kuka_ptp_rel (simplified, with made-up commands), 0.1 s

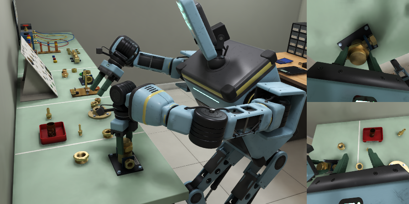R joints 128 48 -69 118 -112 91 60, 566 -199 208, 67 8 -74, 11 -99 -1, 60. L joints 129 14 -88 82 -84 95 18, 545 32 71, 0 0 -100, -77 -63 0, 54. Torso joints 328. Base. Camera 898 894 655, -43 -81 -40, -88 47 2

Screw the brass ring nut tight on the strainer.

L: PTP_REL {A1 -0.35, A2 0.14, A3 0.50, A4 0.21, A5 -0.40, A6 0.16, A7 -11.92}
L: GRIP(39.7)
